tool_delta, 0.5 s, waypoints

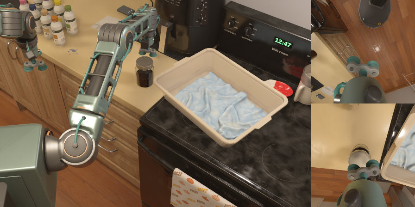R -30 970 1216, 0 100 0, 96 0 -28, 40. L -418 827 954, 0 100 0, -99 0 -12, 40. Camera 1127, 0 73 69, 100 0 0

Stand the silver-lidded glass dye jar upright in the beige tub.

R499499513500500500500 L500500500
